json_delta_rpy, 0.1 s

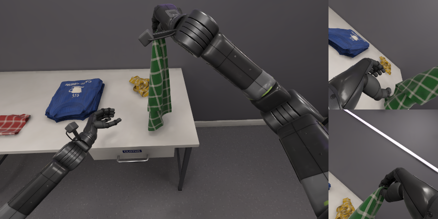R 604 -8 1312, 69 22 -69, 66 21 72, 0, tips 15 44 122, 21 55 125, 4 55 124, -13 51 122, -28 53 109. L 522 185 1011, 56 -80 -21, -82 -57 0, 48, tips 15 -15 124, 21 -78 125, 4 -78 125, -13 -79 122, -27 -81 109. Base. Head -3 45. Camera 74 -3 1484, 71 -4 -70, -5 -100 0

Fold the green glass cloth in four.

{}
